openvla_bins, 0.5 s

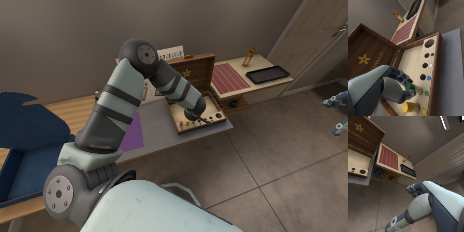R 418 1 323, 0 58 82, 41 -74 53, 81, tips 13 -10 103, 18 89 104, 3 90 105, -11 90 102. L 115 13 682, 0 57 82, -29 78 -55, 12, tips 12 -26 105, 20 -51 105, 5 -50 105, -9 -36 47. Base. Head 24 55. Camera 649, 0 -57 -82

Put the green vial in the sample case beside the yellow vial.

128 128 128 128 128 128 255 128 128 128 128 128 128 128 128 128 128 128 128 128 132 133 128 128 128 68 128 135 129 128 122 129 128 122 129 128 128 129 128 128 128 128 128
